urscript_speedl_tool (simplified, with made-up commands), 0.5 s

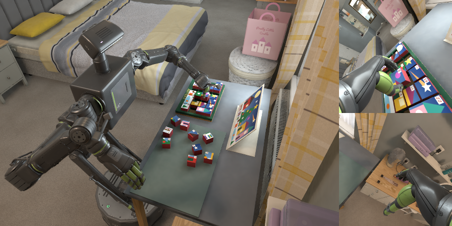R -174 732 489, 0 100 -1, 93 0 -36, 96, tips 15 -12 123, 21 106 124, 4 106 125, -13 107 122, -28 104 102. L 192 1040 1297, -5 99 11, -38 9 -92, 41, tips 16 -18 124, 24 -74 125, 6 -74 125, -10 -43 56, -22 -42 51. Base. Camera 1909, -3 68 73, 100 4 0

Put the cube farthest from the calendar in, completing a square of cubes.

right: speedl(in_tool([0.000, 0.000, 0.000, 0.00, 0.00, 0.00]), a=5)
right: rq_move(0)
right: set_thumb([0.000, 0.000, 0.000])
right: set_index([0.000, 0.000, 0.000])
right: set_middle([0.000, 0.000, 0.000])
right: set_ring([0.000, 0.000, 0.000])
right: set_little([0.000, 0.000, 0.000])
left: speedl(in_tool([-0.001, 0.002, 0.046, 0.02, 0.01, -0.02]), a=5)
left: rq_move(186)
left: set_thumb([0.000, 0.000, 0.000])
left: set_index([0.000, 0.000, 0.000])
left: set_middle([0.000, 0.000, 0.000])
left: set_ring([0.000, 0.000, 0.000])
left: set_little([0.000, 0.000, 0.000])
set_base([0.000, 0.000, 0.000])
